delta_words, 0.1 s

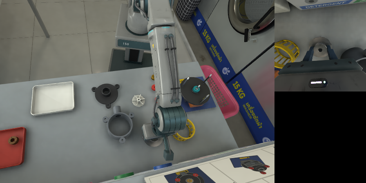R 136 626 135, 1 100 1, -98 1 -21, 46. Camera 1463, 10 88 46, 99 -11 0

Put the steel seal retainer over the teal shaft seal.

R right 1 up 19 away 2 tipaway 0 close 10
